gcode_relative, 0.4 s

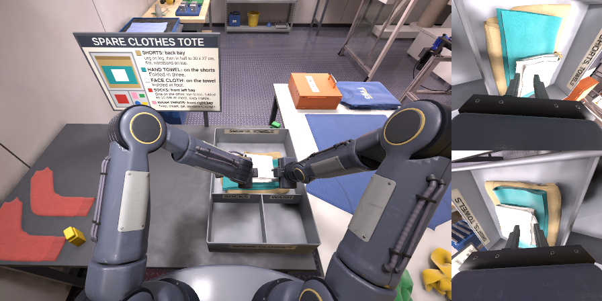R 513 -201 105, 49 22 -84, -87 1 -50, 29. L 514 -93 105, 49 -23 -84, 86 -1 50, 28. Base. Head 0 49. Camera 52 -1 784, 66 0 -75, 0 -100 0

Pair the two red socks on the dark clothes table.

T1 G91 G1 X-11.6 Y-15.0 Z39.9 A-0.4 B8.4 C-0.1 S36.9
T2 G91 G1 X-11.2 Y29.6 Z40.2 A0.1 B8.7 C0.1 S38.2
